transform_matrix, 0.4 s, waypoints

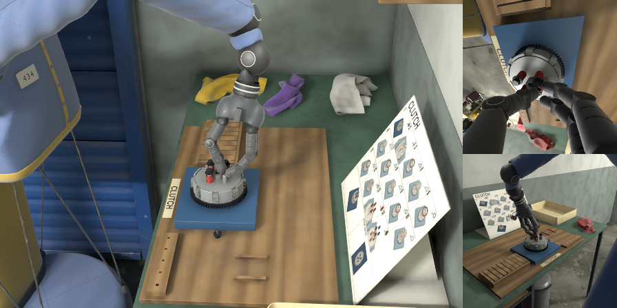R 680 -101 921, -17 -35 -92, 98 4 -19, 2, tips 0 -13 175, 15 12 177, -15 10 177. Base. Camera 1049 -1318 1805, -23 80 -56, 96 26 -3
matrix: -0.107 0.980 -0.168 0.680 0.935 0.041 -0.353 -0.101 -0.339 -0.195 -0.920 0.921; gripper: 0.002; thumb: 0.000 -0.013 0.175; index: 0.015 0.012 0.177; middle: -0.015 0.010 0.177
base: 0.000 0.000 0.000

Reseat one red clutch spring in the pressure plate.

matrix: -0.107 0.980 -0.168 0.683 0.935 0.042 -0.353 -0.099 -0.339 -0.194 -0.921 0.920; gripper: 0.000; thumb: 0.000 -0.012 0.174; index: 0.015 0.011 0.176
